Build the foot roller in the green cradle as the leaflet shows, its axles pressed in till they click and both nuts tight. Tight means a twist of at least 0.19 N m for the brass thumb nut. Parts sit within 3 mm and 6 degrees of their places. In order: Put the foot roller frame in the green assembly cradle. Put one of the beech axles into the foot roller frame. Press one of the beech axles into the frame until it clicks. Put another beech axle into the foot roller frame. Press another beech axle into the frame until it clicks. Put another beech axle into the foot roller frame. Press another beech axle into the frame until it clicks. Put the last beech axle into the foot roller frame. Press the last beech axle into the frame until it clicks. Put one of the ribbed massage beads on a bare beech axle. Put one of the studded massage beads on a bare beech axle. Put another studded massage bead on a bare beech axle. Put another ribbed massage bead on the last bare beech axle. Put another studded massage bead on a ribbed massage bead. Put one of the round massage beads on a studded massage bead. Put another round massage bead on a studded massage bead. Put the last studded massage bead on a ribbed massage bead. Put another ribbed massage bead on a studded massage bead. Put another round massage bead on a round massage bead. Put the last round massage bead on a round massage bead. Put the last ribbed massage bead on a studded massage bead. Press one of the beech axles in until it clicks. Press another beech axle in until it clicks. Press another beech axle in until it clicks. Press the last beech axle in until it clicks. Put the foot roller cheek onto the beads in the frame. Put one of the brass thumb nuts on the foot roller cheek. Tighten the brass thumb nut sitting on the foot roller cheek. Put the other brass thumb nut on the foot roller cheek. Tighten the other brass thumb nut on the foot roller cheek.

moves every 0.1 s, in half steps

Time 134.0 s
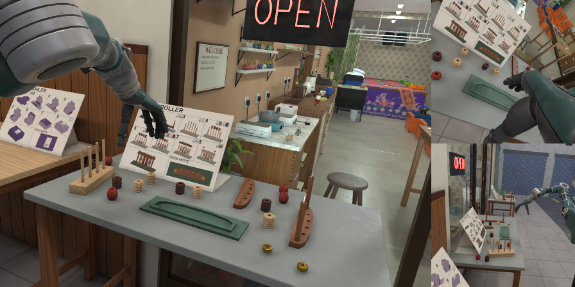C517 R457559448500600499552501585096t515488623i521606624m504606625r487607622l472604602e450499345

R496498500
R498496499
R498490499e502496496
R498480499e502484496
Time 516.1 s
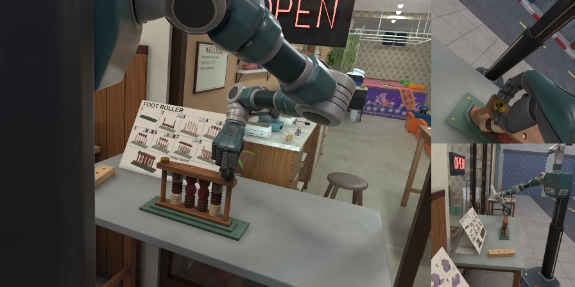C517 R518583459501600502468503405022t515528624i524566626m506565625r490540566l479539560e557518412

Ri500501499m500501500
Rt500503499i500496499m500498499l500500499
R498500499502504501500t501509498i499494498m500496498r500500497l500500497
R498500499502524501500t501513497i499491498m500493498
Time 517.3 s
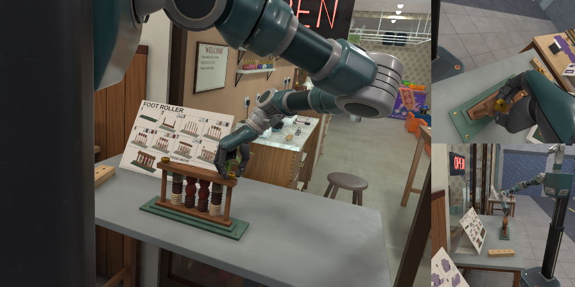C517 R519583459503600500400503498018t514530624i524564626m506563625r490541558l479540552e569509392

R502496496502594501500
R500498496502590501500t504511497i499492498r499501499l500501499
R498498495502584501500
R498498495502572501500
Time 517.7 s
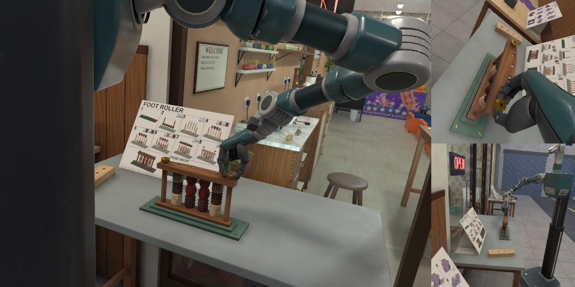C517 R520583458503600498418503557018t515531624i524565626m506563625r490542557l478542551e573495385

R497496496502560501500i498490497r500501499
R495496496500554500500
R494498495500552500500
R491498496500552500500e500508487
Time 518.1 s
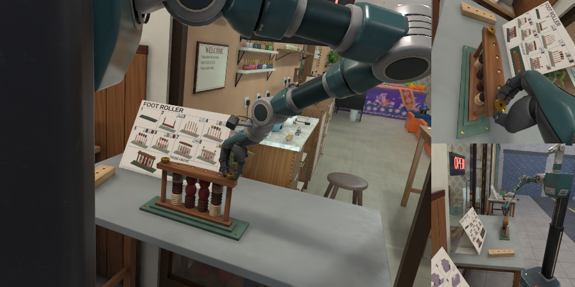C517 R520583458502600497442504581018t516530624i524564626m506563625r490542556l478542551e574491383

R490498497502560501500t501509497i498491497m500496498r500501499e496536471
R491498496500572500500t501508498i499493498m500497499e490562460
R494496499502582501500t503510497
R496496500502590501500t504512497m500496499
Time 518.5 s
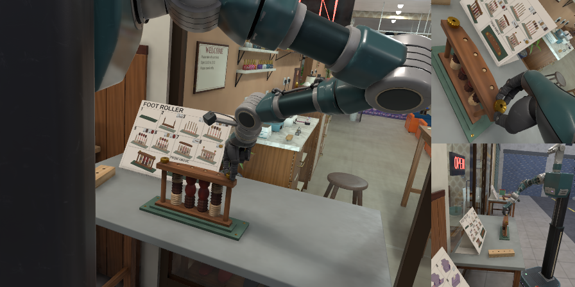C517 R519583458500600497495503600019t514529624i524563625m506563625r490543556l478542551e572502376

R496498500500596500500t504513497i499493498
R494500499500598500500t504514496i498491497m500494498
R493500501500596500500
R493500501500596500500e412618522
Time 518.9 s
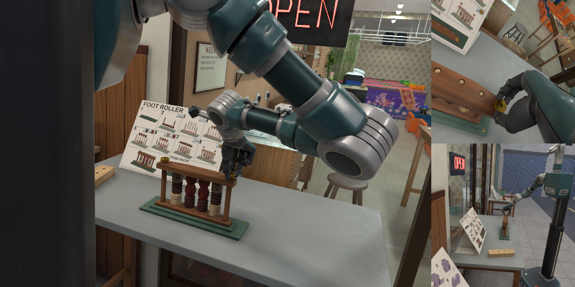C517 R519583458498600498559503581018t514530624i524563625m506562625r490543556l478542551e559530372

R493500501498586499500
R493500501498572499500
R493500501498548499500
R494500499498522499500
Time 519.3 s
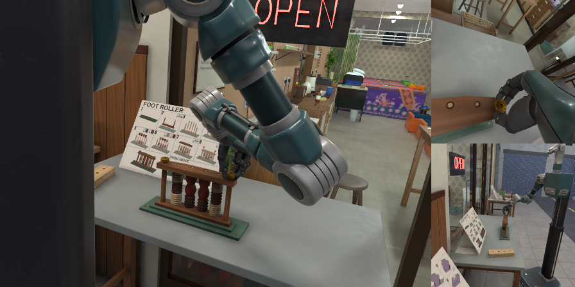C517 R518583459498600499588502547018t514530624i524563625m506563625r490543556l478542551e544545378

hold
R492500498
Rt504512497
Rt502506499i499496499m500497499
R494498499t500499500i500501500m500499500
Rm500501500
R494498499t500498500i500502500m500502500
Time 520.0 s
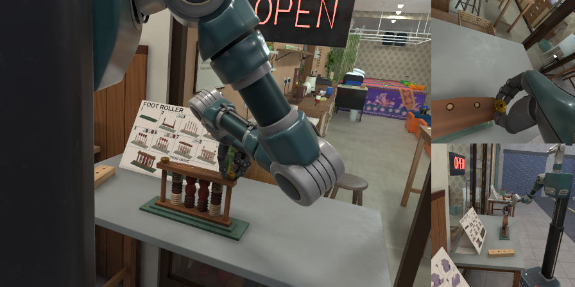C517 R518582459498600499589502546021t514528624i524565626m506564626r490543556l478542551e543546379

Rt500498500i500502500m500502500
Rt500497500i500503500m500503500
Rt501491500i500509500m500510499r500499502l500500502
Rm501511499r500498506l500499503
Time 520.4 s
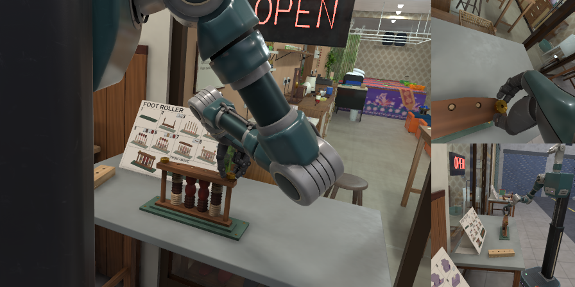C517 R518582459498600499588503547029t514525624i524569626m506569625r490543556l478542551e543546379

Rm501508500r500498504l501498506
Rm501502500r500497504
Ri500501500r500498504l500500503
Rl500500502
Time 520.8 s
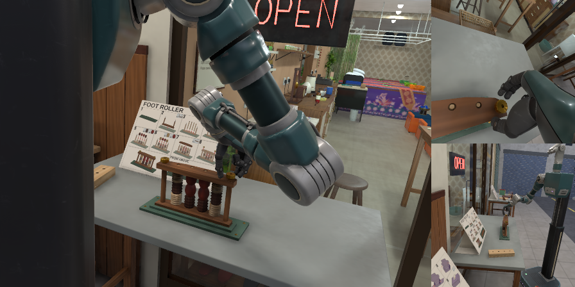C517 R518582459498600498588503547042t515519624i524574626m507576625r490540561l479540557e543546379

R496494498l500500502
R496488498r500501502l501499502
R496484498500486500500
R496484498500462500500
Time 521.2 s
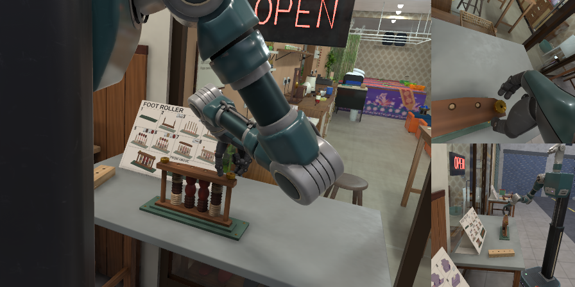C517 R517581459498600498587503550042t515518624i524575626m507576625r490540565l479539559e544545379

R499486497500434500500e574432471
R499492497500414500500r500500501e592400464
R497496496500404500500e596378471
R493498497500400500500
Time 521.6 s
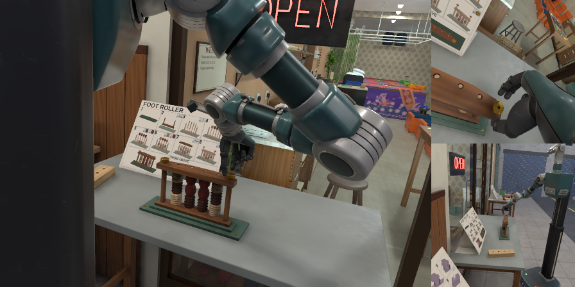C517 R518579459499600497555503583042t515518624i524575626m507576625r490540566l479539560e560528373

R492498498500400500500
R494498499501400503500
R496496500501410503500
R498496499501424503500
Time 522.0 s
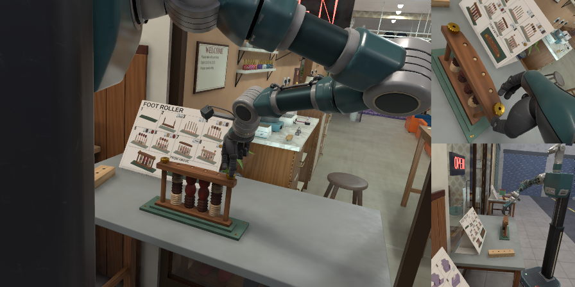C517 R518579458501600497481504598042t515518624i524575626m507576625r490540566l479539560e573501377

R500498500502450501500
R500498500502478501500
hold
hold
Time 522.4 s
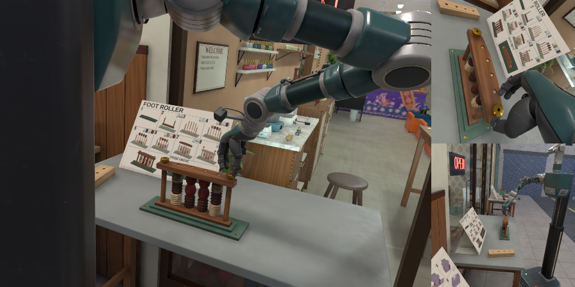C517 R518579458501600497459503591042t515518624i524575626m507576625r490540566l479539560e574494380

R501502498i500499500
R505512498t500505501i500493500m500494501
R509522495t500511501i500487500m500489501
R504520495t500511500i500491500m500488500
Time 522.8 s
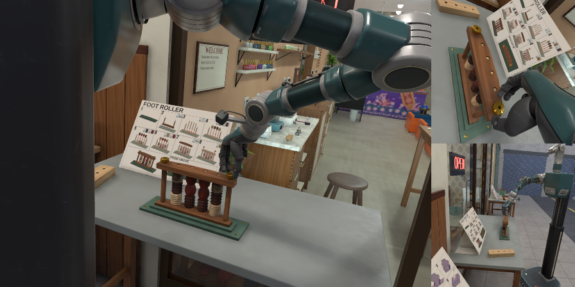C517 R519582458501600497459503591032t515523625i524569626m507571626r490540566l479539560e574495379

Rt500505500i500493500m500494500
Ri500497499m500499499
Rt501504499i499496499m499498499r500500499l500500499
Rt501509497i499494498m499495498r500500497l500500497
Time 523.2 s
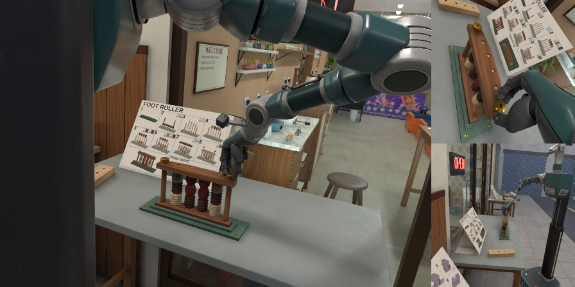C517 R519583458501600497459503591020t515529624i524564626m506565625r490540566l479539559e574496379

R497500496500502500500t501505498i499496499m500497499
R497498496500518500500t501505499i499495499m500497499r500500497
R497498496500540500500t501507498i499494498r500500497l501501498
R496500498500560500500m500496498r500500497l501501498
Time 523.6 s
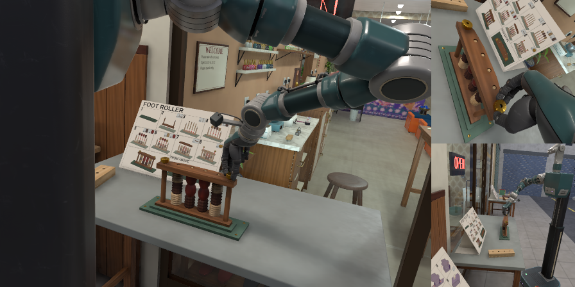C517 R519583458500600497477503597019t514530624i524563625m506564625r490540562l479540556e573498377

R496500498500574500500t501508498r500500497l501501498
R496498498500580500500t502510497i499494498m500495498r500500497l500500498
R496498498501580498500t502512497i499493498l500500498
R496500500501580498500r500501498l500500498e436612494
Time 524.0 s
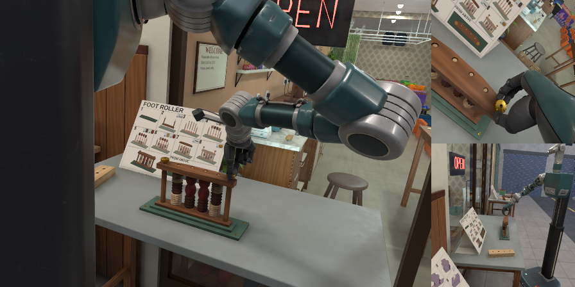C517 R519583458499600497525503597019t514530624i524563625m506564625r491540559l479540553e565520370

R495500502500582500500l500501498
R496500503500582500500r499501498
R496500503498578499500t503512497r499501499
R495500502498568499500
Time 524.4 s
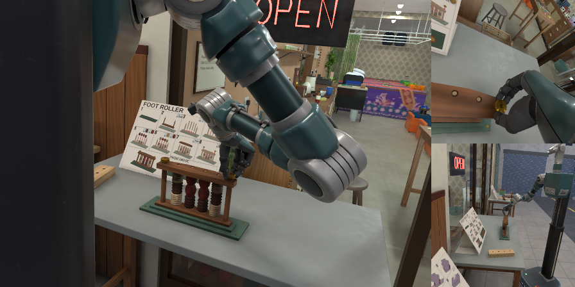C517 R518583458497600498578503563018t513530624i524562625m506564625r490541557l479541552e549541373

R495500502498554499500
R496500500500532500500t504512497r500501499l500501499
hold
hold
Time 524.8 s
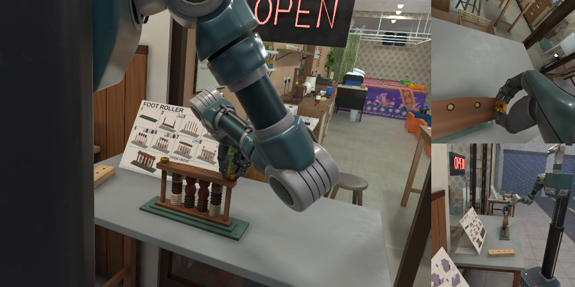C517 R518583458497600499589503546018t513530624i524562625m506564625r490542556l478542551e541548377

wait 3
Rt502506499i499497499m500497499r500501500
R496498500t500499500i500499500m500499500r500500499
Ri500501500m500501500r500499500
Rt500498500i500502500m500502500r500499500
Rt500498500i500502500m500502500
Rt500497500i500503500m500503500r500501500
